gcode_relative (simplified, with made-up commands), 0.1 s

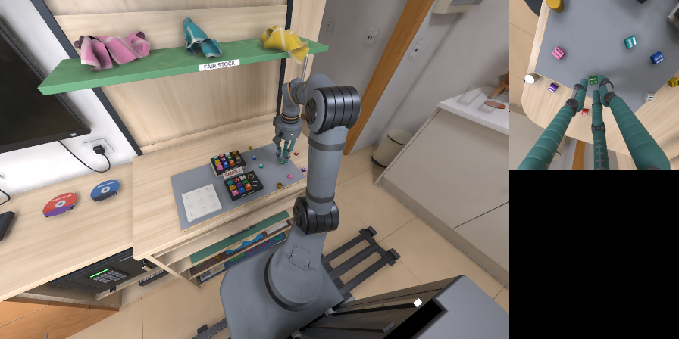R 472 -214 40, 0 0 -100, 28 96 0, 26. Base. Head -24 48. Camera 12 136 581, 61 -28 -74, -41 -91 0

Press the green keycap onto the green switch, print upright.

G91 G1 X-0.8 Y0.7 Z-3.1 A0.0 B0.0 C0.0 S31.1
